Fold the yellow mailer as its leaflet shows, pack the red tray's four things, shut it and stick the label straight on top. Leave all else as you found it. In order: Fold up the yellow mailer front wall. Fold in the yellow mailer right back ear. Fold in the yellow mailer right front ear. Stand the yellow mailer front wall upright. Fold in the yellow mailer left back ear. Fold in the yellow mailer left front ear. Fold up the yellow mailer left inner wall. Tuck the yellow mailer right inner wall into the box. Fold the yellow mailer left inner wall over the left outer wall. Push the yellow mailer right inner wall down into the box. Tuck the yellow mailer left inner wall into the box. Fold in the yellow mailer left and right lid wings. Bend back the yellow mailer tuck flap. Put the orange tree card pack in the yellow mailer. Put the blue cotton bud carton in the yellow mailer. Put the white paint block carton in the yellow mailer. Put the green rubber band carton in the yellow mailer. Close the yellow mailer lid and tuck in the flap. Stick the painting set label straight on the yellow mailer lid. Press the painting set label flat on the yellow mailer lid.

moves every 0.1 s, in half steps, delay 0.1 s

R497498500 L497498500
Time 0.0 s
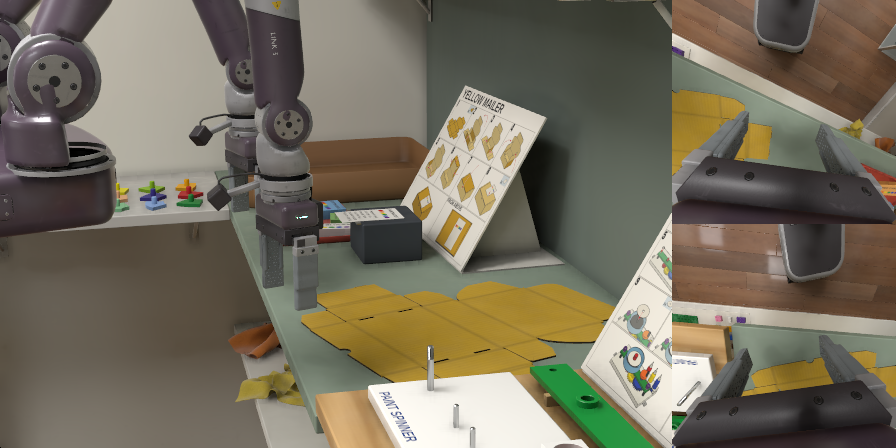C516 R481621599501600500455500589094e467496596 L464615677500600499455500589094e430496674

B504501497
B514504489
B527507478
B540510467
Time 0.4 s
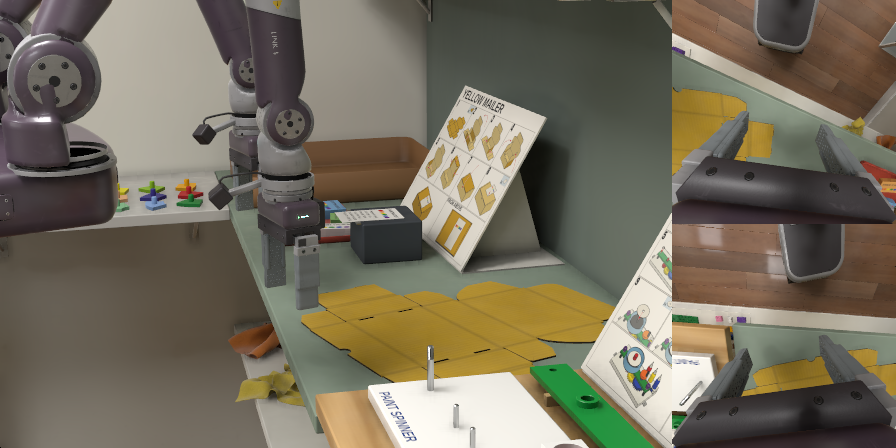C516 R482621599501600500457500590094e469496596 L467614677500600500457500590094e432496675

B550512460
B556513455
B557513454
B554513456
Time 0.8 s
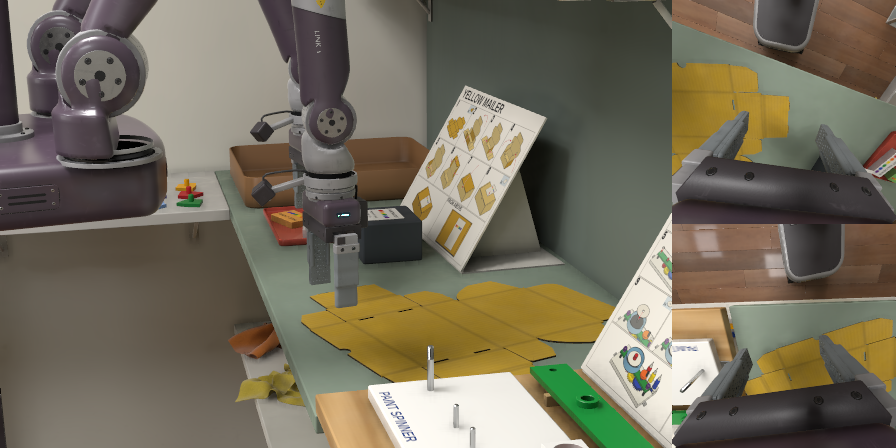C516 R498621601500600500468500595094e482496599 L491615681500600499468501595094e454496681

B549512460
B539509468
B526506479
B512503490
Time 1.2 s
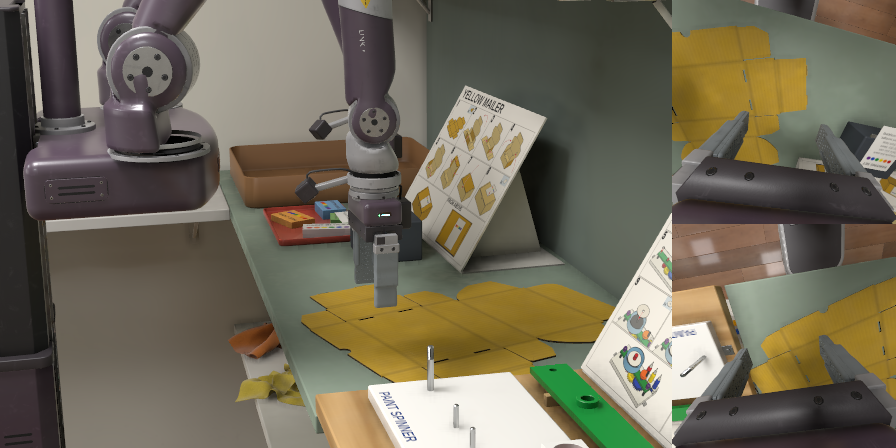C516 R511621601500600500478500598094e495495600 L512615681499600499478501597094e476496685

hold
hold
hold
hold
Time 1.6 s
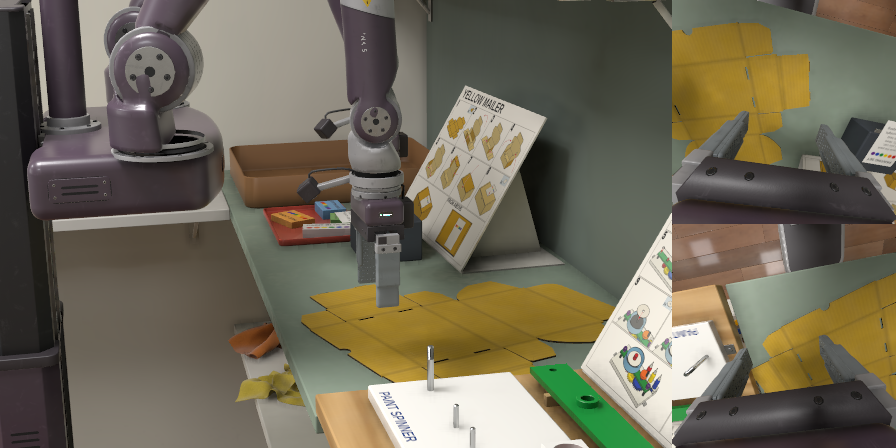C516 R510621600501600500479500598094e497495600 L513614680500600500479500598094e480496685

hold
hold
hold
hold
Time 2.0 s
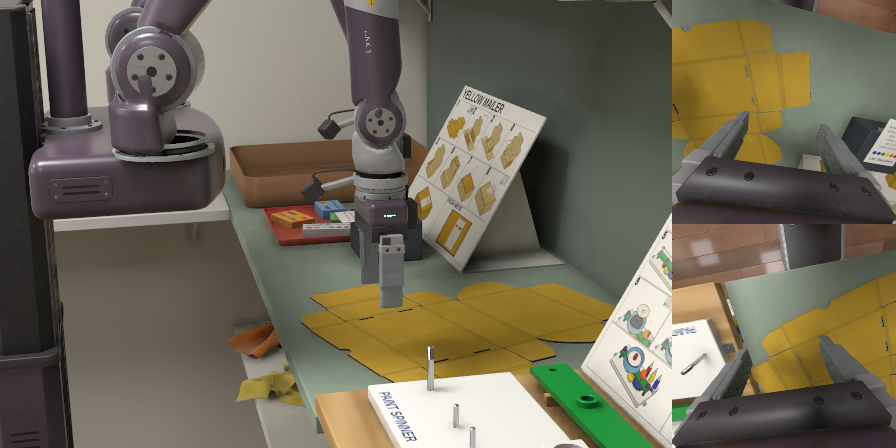C516 R511621601500600500479500598094e497496601 L514615680500600499479500598094e480496686

hold
hold
R499502502 L499502502
R499512502e500514500 L499512502e500514500
